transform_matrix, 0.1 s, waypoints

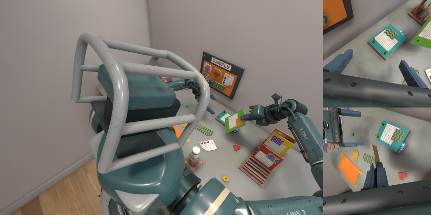R 533 -94 171, 1 61 -80, 60 -64 -48, 4. L 578 98 84, 39 -58 -71, -83 -56 0, 110. Base. Camera -54 -208 774, 42 53 -73, 75 -66 -4
right matrix: 0.798 0.603 0.012 0.533 0.474 -0.640 0.605 -0.094 0.373 -0.477 -0.796 0.171; gripper: 0.004
left matrix: 0.400 -0.829 0.392 0.578 -0.592 -0.560 -0.580 0.098 0.700 0.000 -0.715 0.084; gripper: 0.110
base: 0.000 0.000 0.000

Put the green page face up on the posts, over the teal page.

right matrix: 0.844 0.536 0.035 0.540 0.399 -0.670 0.626 -0.091 0.359 -0.515 -0.779 0.168; gripper: 0.000
left matrix: 0.392 -0.832 0.392 0.577 -0.594 -0.554 -0.583 0.098 0.703 -0.004 -0.711 0.085
